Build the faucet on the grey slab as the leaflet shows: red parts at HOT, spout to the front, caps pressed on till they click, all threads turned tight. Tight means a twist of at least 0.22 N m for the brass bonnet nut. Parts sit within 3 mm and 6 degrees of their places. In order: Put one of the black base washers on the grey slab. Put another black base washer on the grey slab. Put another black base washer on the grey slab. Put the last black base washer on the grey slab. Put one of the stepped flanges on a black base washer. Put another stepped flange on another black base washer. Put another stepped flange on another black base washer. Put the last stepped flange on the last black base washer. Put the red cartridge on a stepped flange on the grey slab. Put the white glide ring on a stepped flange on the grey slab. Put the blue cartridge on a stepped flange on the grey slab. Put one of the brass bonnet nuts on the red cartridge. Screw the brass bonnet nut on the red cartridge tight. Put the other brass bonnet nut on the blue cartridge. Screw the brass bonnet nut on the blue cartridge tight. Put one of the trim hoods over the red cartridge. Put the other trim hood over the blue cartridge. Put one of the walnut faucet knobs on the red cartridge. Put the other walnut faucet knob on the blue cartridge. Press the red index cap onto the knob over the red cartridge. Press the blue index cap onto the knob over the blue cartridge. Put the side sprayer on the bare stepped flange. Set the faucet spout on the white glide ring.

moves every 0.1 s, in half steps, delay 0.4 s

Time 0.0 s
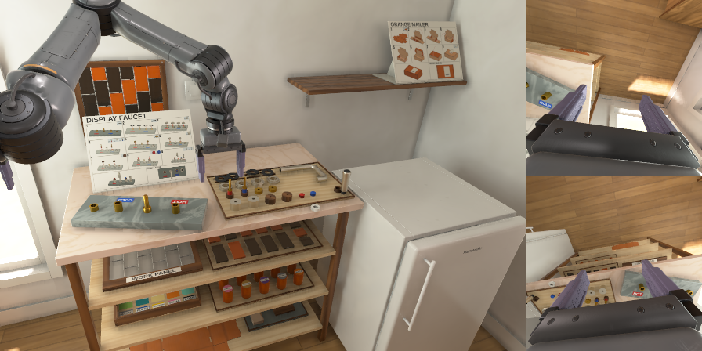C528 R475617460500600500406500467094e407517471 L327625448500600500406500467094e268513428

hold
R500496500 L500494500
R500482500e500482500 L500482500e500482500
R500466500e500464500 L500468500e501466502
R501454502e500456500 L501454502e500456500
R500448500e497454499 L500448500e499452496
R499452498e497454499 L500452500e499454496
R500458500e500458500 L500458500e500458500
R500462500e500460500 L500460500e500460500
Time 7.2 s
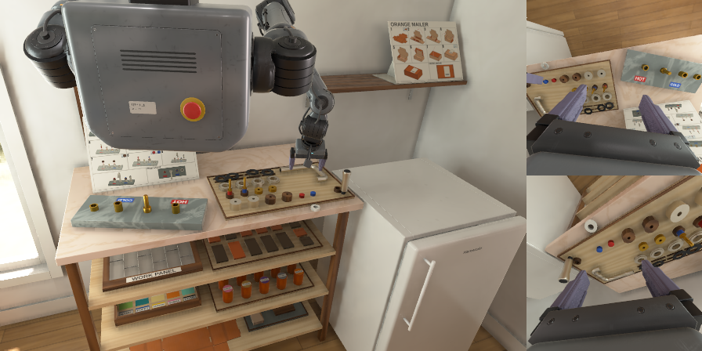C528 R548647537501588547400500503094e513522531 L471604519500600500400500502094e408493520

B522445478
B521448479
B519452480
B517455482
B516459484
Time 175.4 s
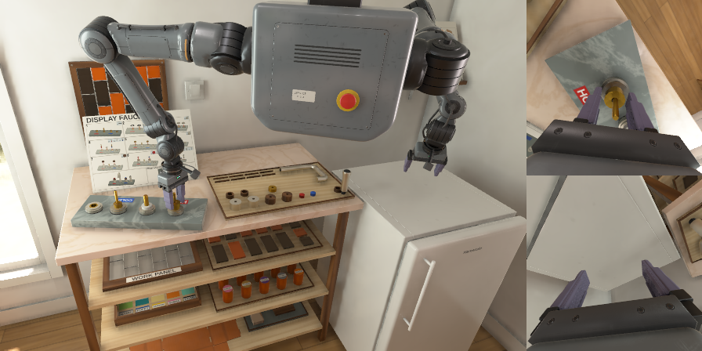C528 R648647536511589545403500524094e613521538 L429676513500600500446500416044e396539499

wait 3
L501500502500546500500
L501500502500592500500
L501500502499606498500
L501500502500608500500
L501500502500608500500
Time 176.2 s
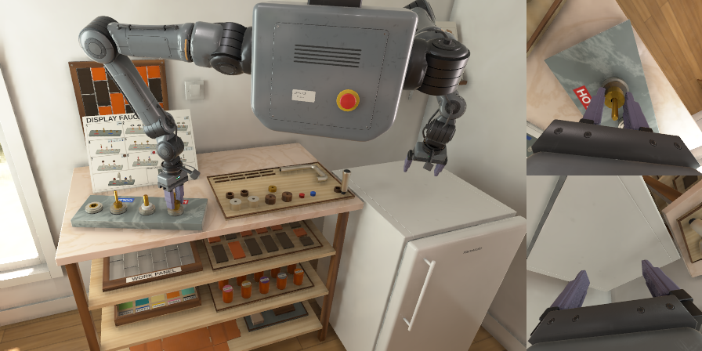C528 R648647535511589545403500524094e613521538 L429676513500600500442500419034e396539499

L501500502500608500500
L501500502500608500500
L501500502500608500500
L501500502500610500500e499500496
L501500502500608500500
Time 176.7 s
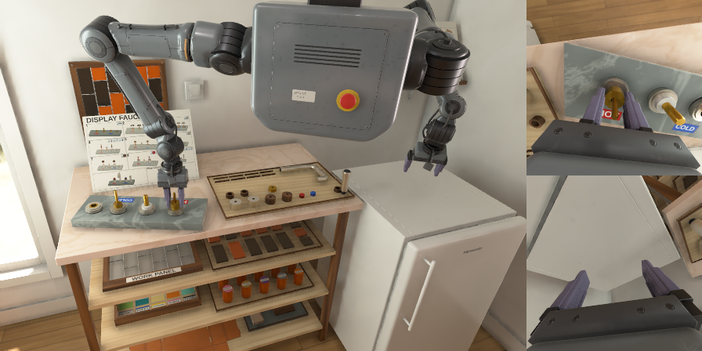C528 R648647535511589545403500524094e613521538 L429676513500600500400500497034e396538501

L501500502500608500500
L501500502500608500500
L501500502500608500500
L501500502500604500500
L501500502500578500500
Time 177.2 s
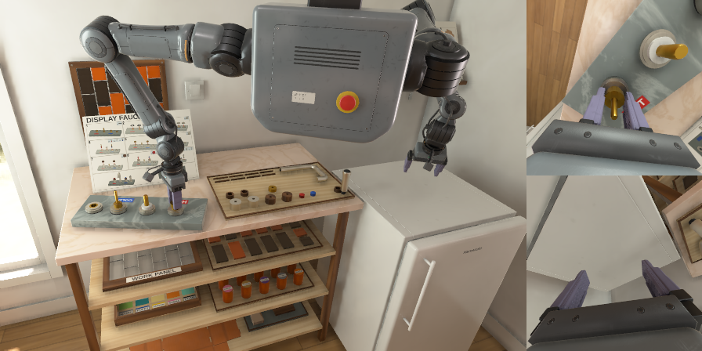C528 R648647535511589545403500524094e613522538 L429676513500600500456500590034e396538501

L501500502500550500500
L501500502500538500500
L501500502500536500500
L501498502500536500500
L501498502500540500500
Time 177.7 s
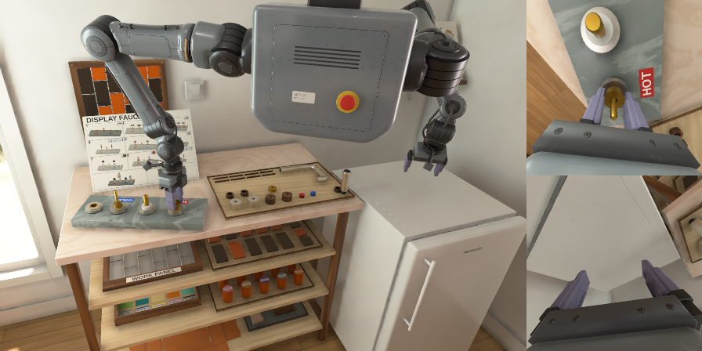C528 R648647535511589545403500524094e613521538 L429676513500600500541500591034e396538502

L501498502500566500500
Re501500502 L501498502500594500500e499500496
L501498502500606500500
L501498502500608500500
L501498502500608500500
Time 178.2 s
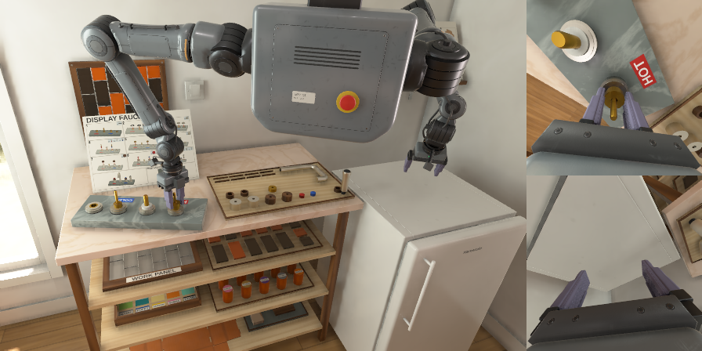C528 R648647535511589545403500524094e613521538 L429676513500600500573500568034e397538502

L501498502500608500500
L501498502500608500500
L501498502500608500500
L501498502500608500500
L501498502500608500500
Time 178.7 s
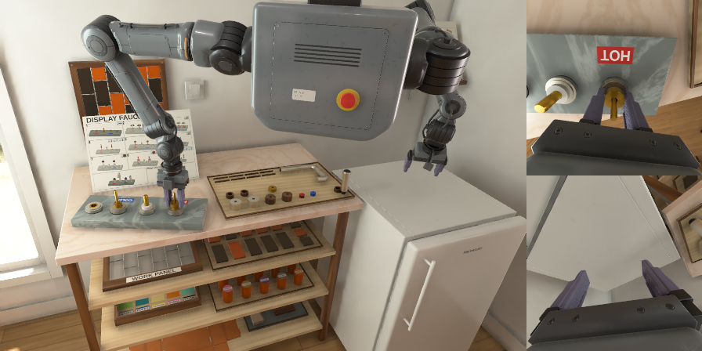C528 R648647535511589545403500524094e613521539 L429676513500600500599500484034e397538502

L501498502500608500500e499498496
L501498502500600500511
L501498502500562500500
L501498502500522500500
hold
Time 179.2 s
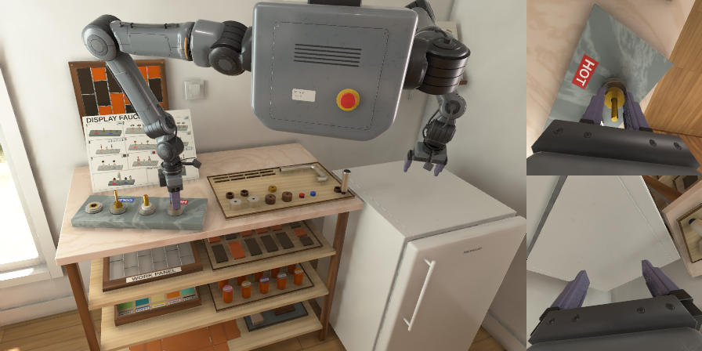C528 R648647535511589545403500524094e613521538 L429676513500600500526500404034e397538503

hold
hold
L499500498500492500500
L499500498500454500500
L500500500500412500500
L500500500500394500500
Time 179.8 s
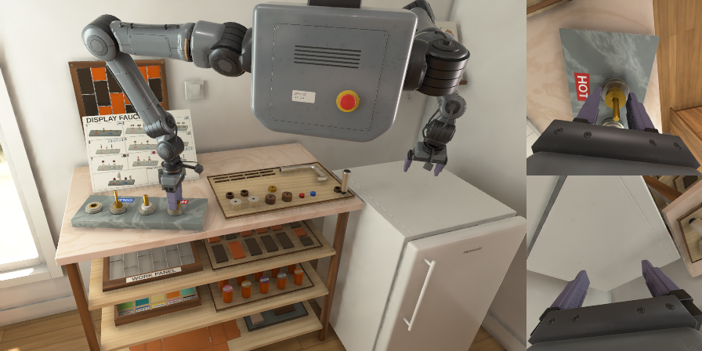C528 R648647536511589545403500524094e613521538 L429676514500600500488500401045e397538503

L500500500500392500500
L500500500500392500500
L500500500500392500500
Re501500502 L500500500500392500500e497502492
L500500500500392500500
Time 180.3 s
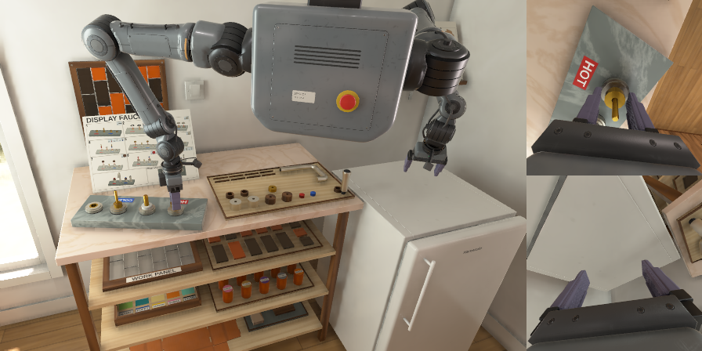C528 R648647536511588545403500524094e613522538 L429676514500600500543500410045e397538503

L501500502500392500500
L499502498500392500500
L500500500500392500500
L500500500500392500500
L500500500500392500500
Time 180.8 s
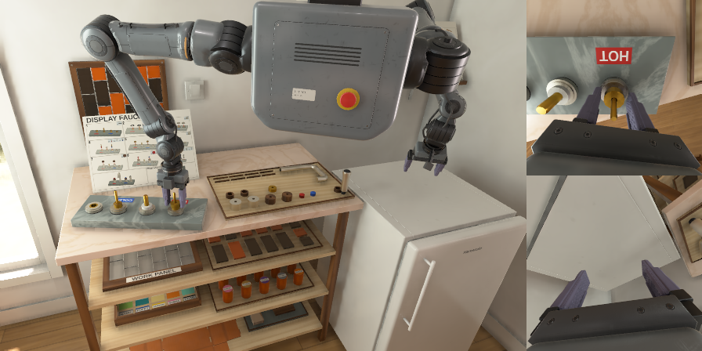C528 R648647536511588545403500524094e613521539 L429676514500600500600500491045e396538502

L500500500500392500500
L500500500498392501500
L500500500498392501500e497500492
L500500500500392500500
L500498500500398500500
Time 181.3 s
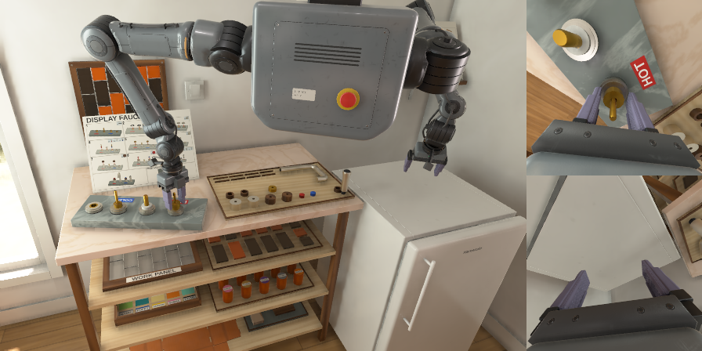C528 R648647536511588545403500524094e613522539 L429676514500600500558500582045e396538502

L500498500500424500500
L501500502500450500500
L500502500500462500500
L500500500500464500500
L500500500500466500500
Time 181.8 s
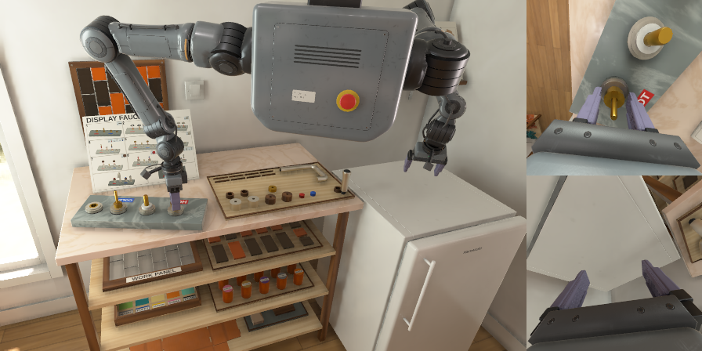C528 R648647535511589545403500524094e613521538 L429676513500600500460500592045e396538501

L500500500500460500500
L500500500500434500500
L500500500500408500500
L500500500500394500500
L500500500500392500500
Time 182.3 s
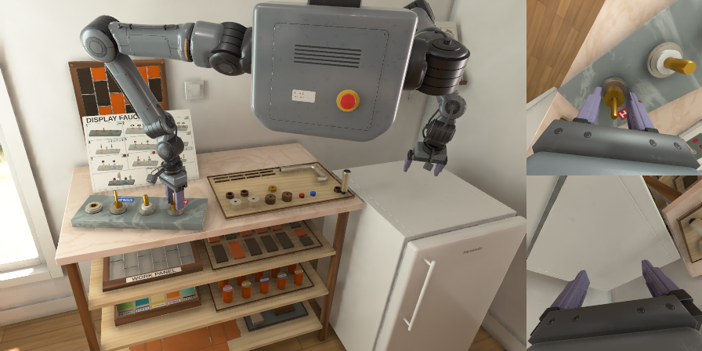C528 R648647536511588545403500524094e613522538 L429676513500600500429500571045e396538501

Re498500501 L500500500500392500500e499502492
L500500500500392500500
L500500500500392500500
L499500498500400500500
L500500500500438500500
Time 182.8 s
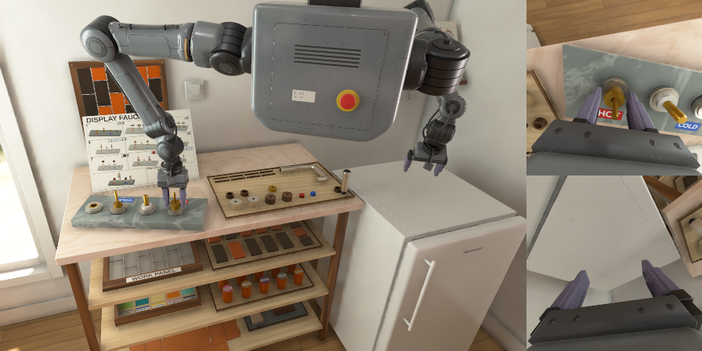C528 R648647536511589545403500524094e613522538 L429676513500600500401500490045e396538501

hold
hold
L500500500500500500460
L500500500500500500460
L500502500500500500460
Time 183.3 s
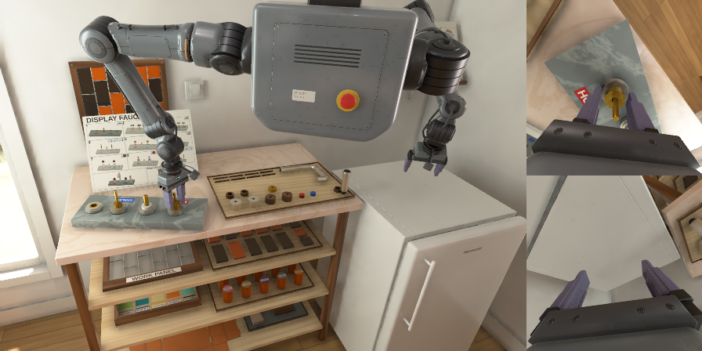C528 R648647536511588545403500524094e613522539 L429676514500600500443500418045e396539500

hold
L500500500500500500460
hold
hold
hold
hold
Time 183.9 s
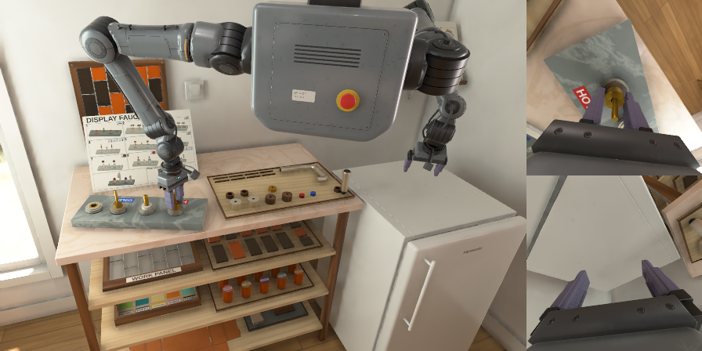C528 R648647536511589545403500524094e613522539 L429676513500600500446500416034e396539500

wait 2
L501500502500546500500
L501500502500592500500
L501500502500604500500
L501500502500606500500
L501500502500606500500
Re498500501 L500500500500606500500e499500496
L500500500500606500500
L500500500500606500500
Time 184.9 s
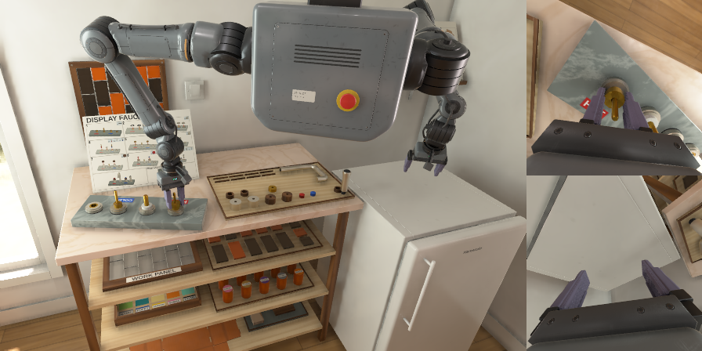C528 R648647535511589545403500524094e613522539 L429676513500600500415500447034e396539501

L500500500500606500500
L500500500500606500500
L500500500500606500500
L501498502500606500500
L498498501500606500500
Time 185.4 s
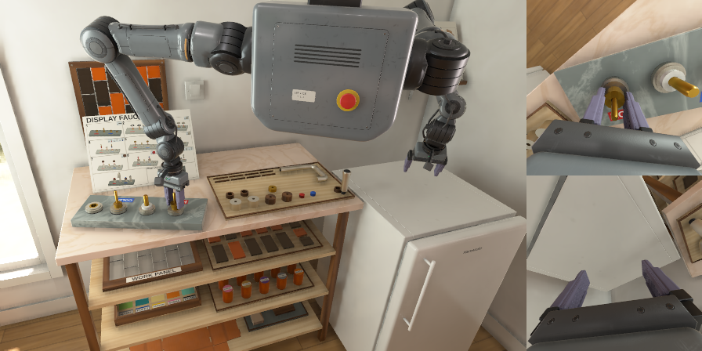C528 R648647535511589545403500524094e613522539 L429676513500600500415500553034e396539501

L498500501500608500500
Re498500501 L498500501500608500500e499502496
Re504494499 L501500502500600500500
L501500502500564500500
hold
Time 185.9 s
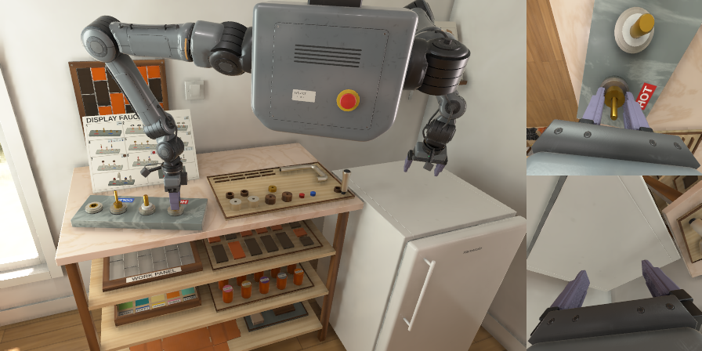C528 R648647535511589545403500524094e613522539 L430676513500600500500500600035e396538502

hold
hold
L501500502500516500500
L501500502500530500500
L501500502500534500500
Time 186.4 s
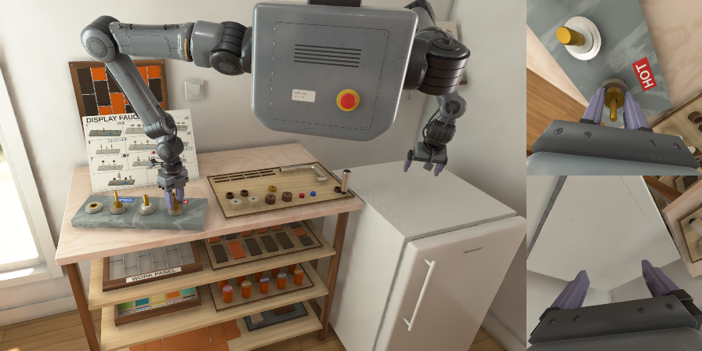C528 R648647536511588545403500524094e614521538 L429676513500600500563500578034e396538501

L501500502500534500500
L503500501500532500500
L500500500502532499500
L500500500502532499500
L501500502500532500500
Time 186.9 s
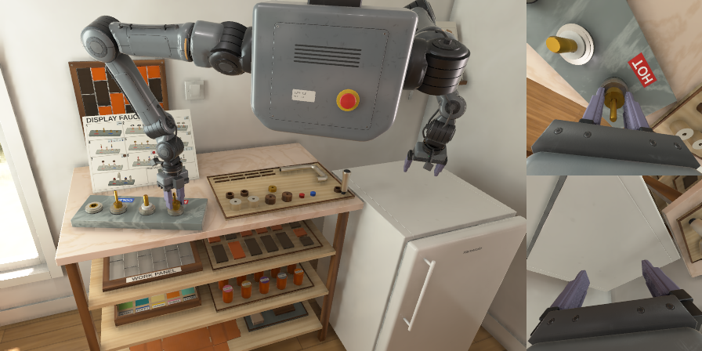C528 R648647535511589545403500524094e614521538 L429676513500600500573500568035e396538502

L500500500498522501500
L502500499500508500500
hold
hold
hold
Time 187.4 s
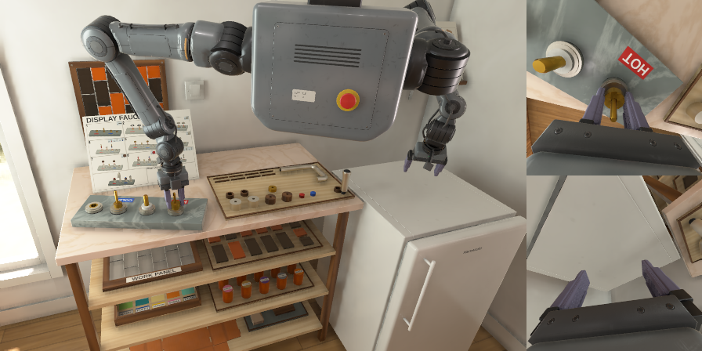C528 R648647536511589545403500524094e614521538 L429676514500600500590500544034e396538502

hold
L500500500500508500500
L500500500500518500500
L500500500500522500500
L500500500500520500500
L500500500500512500500
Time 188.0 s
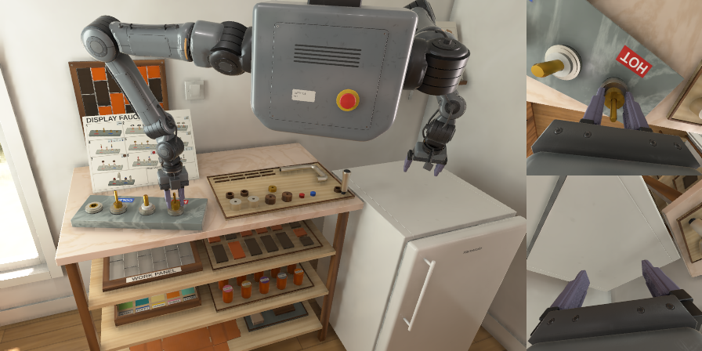C528 R648647536511589545403500524094e614521538 L429676514500600500593500538034e397538502

hold
hold
L501500502500512500500
L501500502500520500500
L500500500500524500500
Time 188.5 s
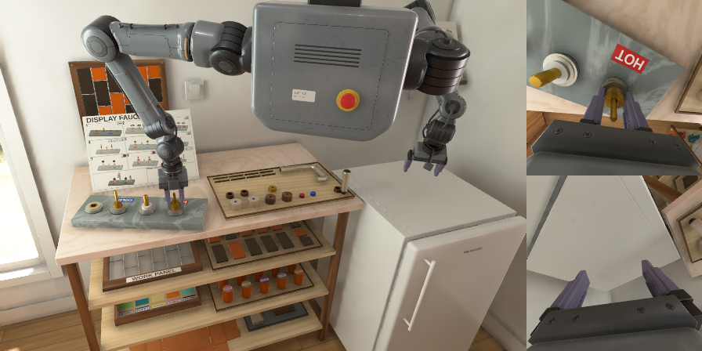C528 R648647536511589545403500524094e614521538 L429676513500600500597500524034e397538502

L502500499500522500500
L500500500500514500500
L500500500
hold
hold
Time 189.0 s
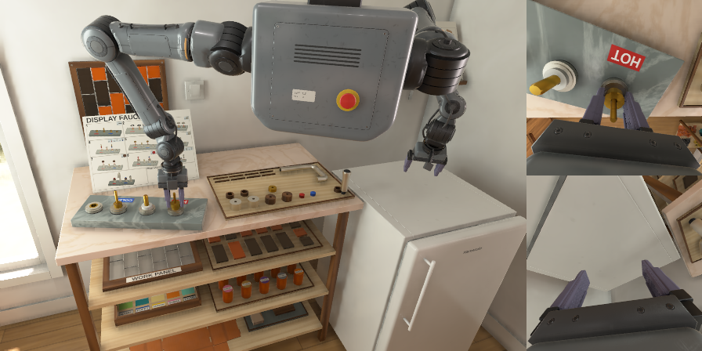C528 R648647536511588545403500524094e614521538 L429676514500600500599500512034e397538502

L500500500500510500500
L500500500500520500500
L500500500500522500500
L500500500500520500500
L500500500500514500500
hold
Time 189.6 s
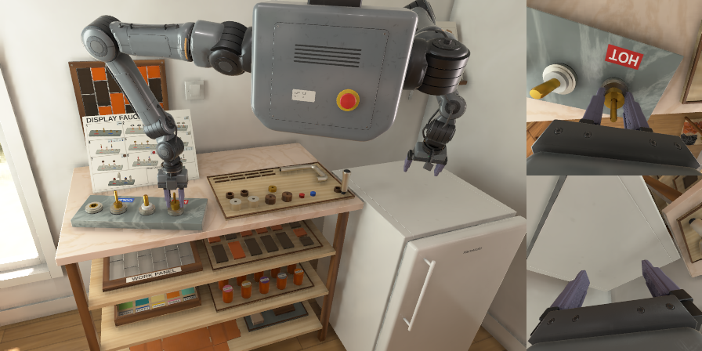C528 R648647536511589545403500524094e614521538 L429676514500600500600500506034e397538502

hold
L500500500500500500511
hold
hold
hold
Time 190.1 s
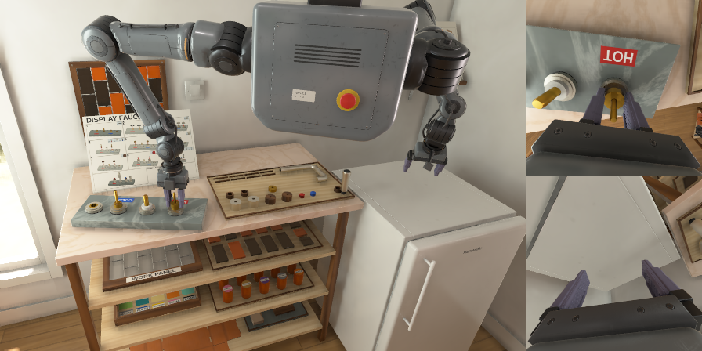C528 R648647536511588545403500524094e614521538 L429676514500600500600500492034e397538502

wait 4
L500498500500494500500
L500498500500458500500
L500500500500420500500
L500500500500404500500
L500500500500400500500
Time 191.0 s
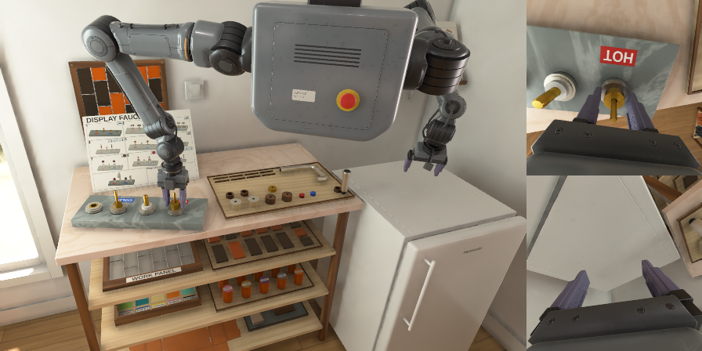C528 R648647536511589545403500524094e614521538 L429676514500600500600500492045e397538502

L500500500500400500500e498500494
L500500500500400500500
L500500500500400500500
L500500500500402500500
L500500500500402500500
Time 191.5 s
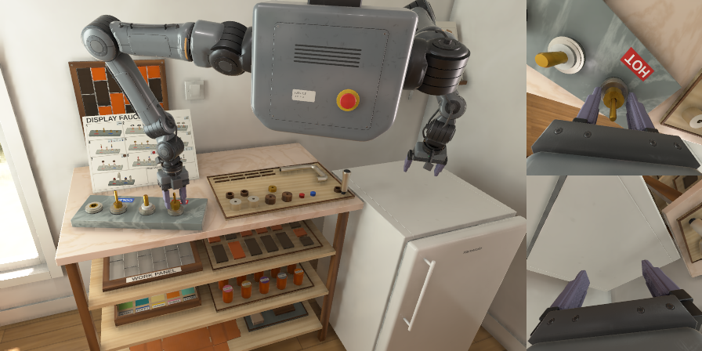C528 R648647536511588545403500524094e614521538 L429676514500600500586500550045e397538502

L500500500500400500500
L500500500500400500500
Re501500502 L500500500500400500500e499502492
L500500500500400500500
L501500502500400500500
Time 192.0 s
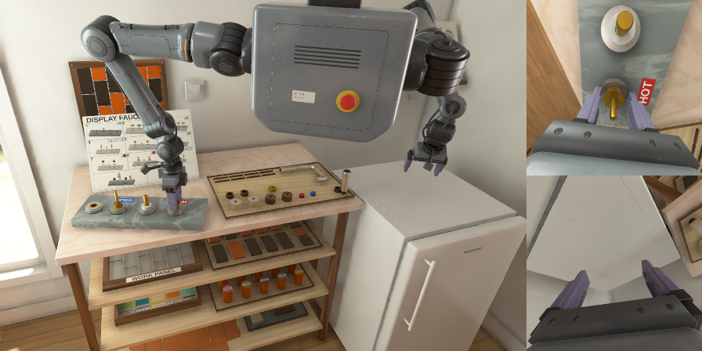C528 R648647536511588545403500524094e613521538 L429676514500600500508500600045e396538502

L501502497499402498500
L500500500500402500500
L500500500500400500500
L500500500500400500500
L499500498500400500500
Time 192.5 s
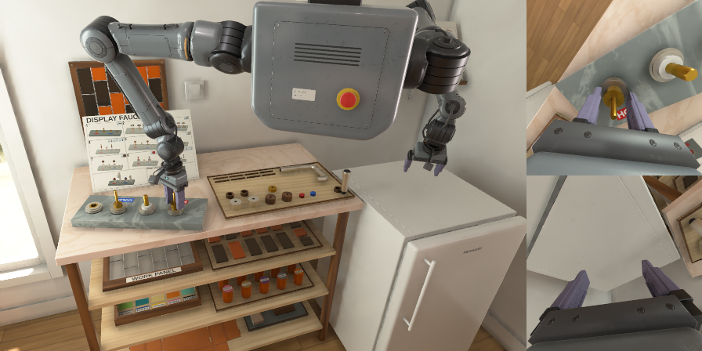C528 R648647536511588545403500524094e614521539 L429676514500600500417500556045e396539501

L500500500500400500500
L500500500500400500500e500500494
L500500500500408500500
L500498500500444500500
L501498502500482500500
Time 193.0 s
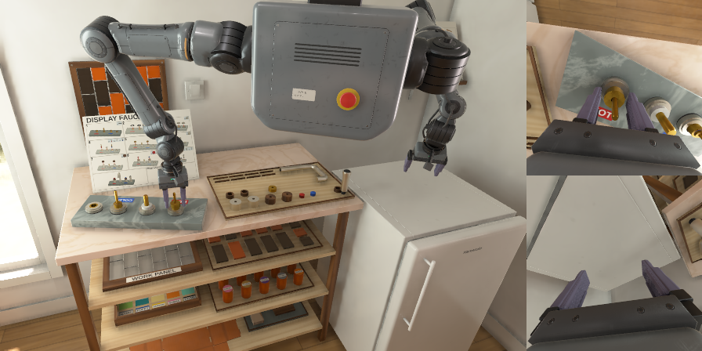C528 R648647536511589545403500524094e614521539 L429676513500600500407500464045e396539501

hold
L500502500500500500460
L500502500500500500460
L500502500500500500460
hold
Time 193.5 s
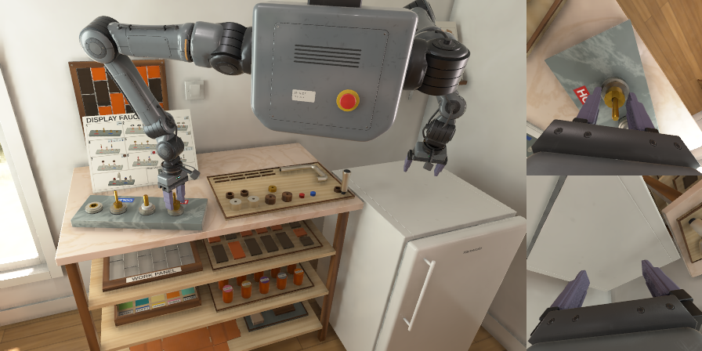C528 R648647536511588545403500524094e613521538 L429676514500600500446500416045e396539500

hold
L501500502500500500466
hold
hold
hold
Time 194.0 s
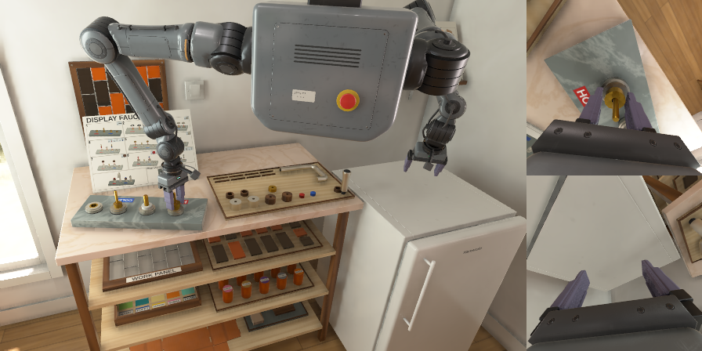C528 R648647536511588545403500524094e613521538 L429676514500600500447500416040e396539500

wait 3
L501500502502538499500
L501500502500578500500
L501500502500592500500
L501500502499588498500
L500500500500568500500
L502500499500544500500
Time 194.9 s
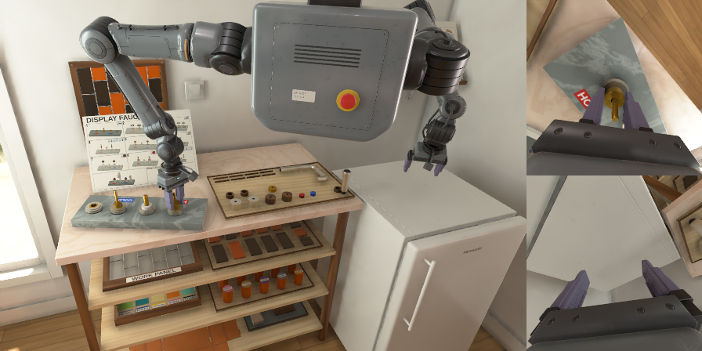C528 R648647535511589545403500524094e613521538 L429676513500600500438500422034e396539500

L502500499500534500500
L500500500500532500500
L501500502500498500500
hold
hold
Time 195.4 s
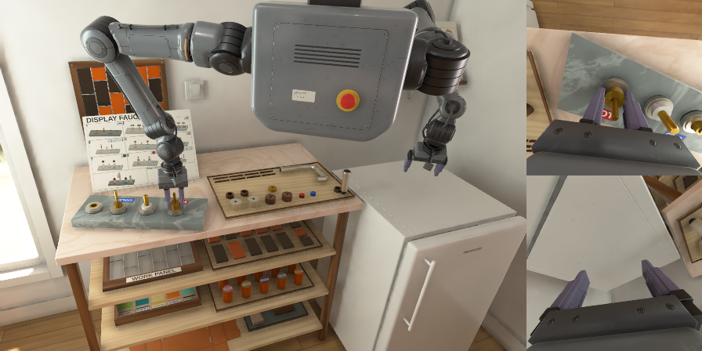C528 R648647536511589545403500524094e613521538 L429676514500600500402500479034e396539501

hold
hold
L501500497500514500500
L501500497500526500500
L500500500500532500500
L501500502500534500500
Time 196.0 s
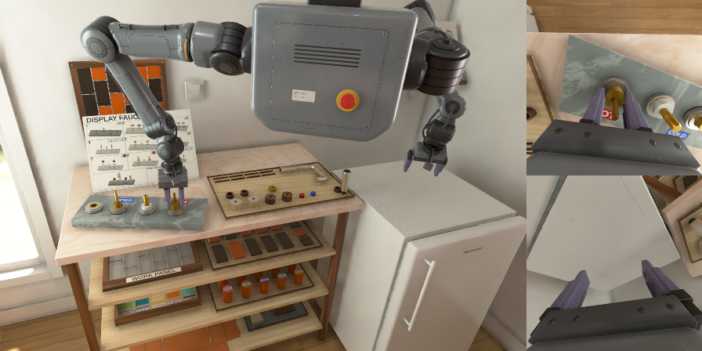C528 R648647536511589545403500524094e613521538 L429676514500600500401500484034e396539501

L501500502500534500500
L500500500500534500500
L500500500500534500500
L500500500500530500500
L500500500500520500500
